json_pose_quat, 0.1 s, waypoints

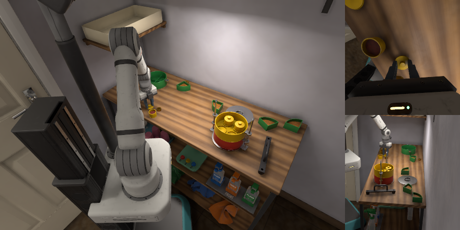R 33 528 22, 0 0 -100, 82 58 -1, 28. Base. Camera 236 -379 810, -5 72 -70, 100 0 -7
{"arm": {"position": [0.033, 0.528, 0.022], "rotation": [0.001, -0.460, -0.888, 0.003], "gripper": 0.028}, "base": [0.000, 0.000, 0.000]}

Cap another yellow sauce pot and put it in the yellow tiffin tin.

{"arm": {"rotation": [0.005, -0.462, -0.887, -0.001], "gripper": 0.000}, "base": [0.000, 0.000, -0.001]}
